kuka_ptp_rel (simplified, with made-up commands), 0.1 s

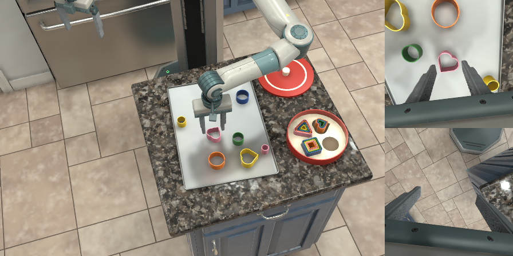R joints 103 50 -84 126 106 -98 78, 469 -230 235, 0 0 -100, 0 100 0, 128. L joints 78 49 -79 94 -98 92 73, 638 330 59, 0 0 -100, 48 -87 0, 59. Torso joints 769. Base. Camera 1483 633 1481, -49 -22 -84, -33 94 -6

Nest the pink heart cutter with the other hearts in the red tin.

R: PTP_REL {A1 -0.01, A2 0.01, A3 -0.01, A4 -0.04, A5 -0.01, A6 0.00, A7 -0.05}
L: PTP_REL {A1 0.00, A2 -0.03, A3 0.00, A4 -0.05, A5 0.00, A6 0.01, A7 -0.01}
